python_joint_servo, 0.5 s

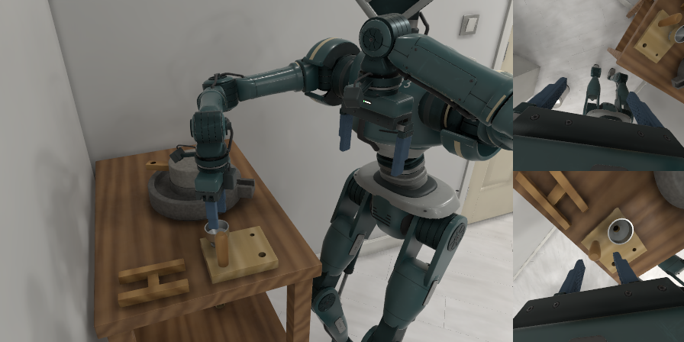R joints 84 21 -80 81 -96 97 105, 515 -75 156, 0 0 -100, -72 -70 0, 53. L joints 108 45 -71 122 -61 108 -96, 316 156 332, 0 0 -100, 0 -100 0, 110. Torso joints 433. Base. Camera 847 567 666, -49 -72 -49, -82 58 -3
right.servo_j([1.470, 0.365, -1.402, 1.413, -1.683, 1.686, 1.835])
right.gripper.move(0.053)
left.servo_j([1.885, 0.783, -1.247, 2.130, -1.070, 1.891, -1.674])
left.gripper.move(0.110)
torso.move(0.433)
base.move(0.000, 0.000, 0.000)

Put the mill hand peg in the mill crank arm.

right.servo_j([1.442, 0.329, -1.420, 1.379, -1.711, 1.649, 1.835])
